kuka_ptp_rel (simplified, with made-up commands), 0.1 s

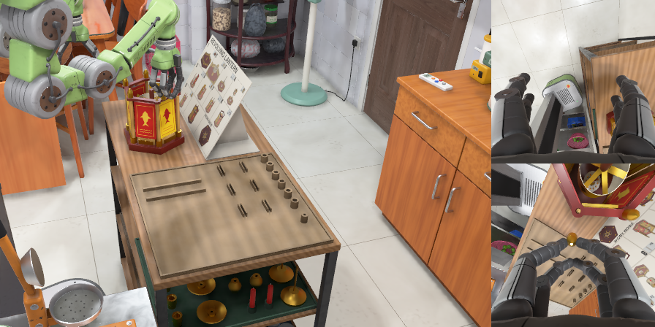R joints -23 -13 83 44 117 151 121, 474 -32 244, 0 -1 -100, 94 33 0, 10, tips 18 -15 146, 18 12 146, -18 5 146, -18 -6 145. L joints 43 -14 59 68 119 149 -131, 372 468 170, 0 0 -100, 89 -46 0, 126, tips 18 74 147, 18 -74 147, -18 -74 147, -18 74 147. Torso joints 847. Base. Camera -231 -1422 1028, 49 67 -56, 82 -56 4

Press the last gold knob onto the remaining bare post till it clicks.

R: PTP_REL {A1 -1.52, A2 0.54, A3 0.10, A4 -0.82, A5 1.08, A6 -1.28, A7 3.69}
R: GRIP(0.0)
L: PTP_REL {A1 0.01, A2 -0.13, A3 0.11, A4 0.07, A5 -0.04, A6 0.06, A7 -0.06}
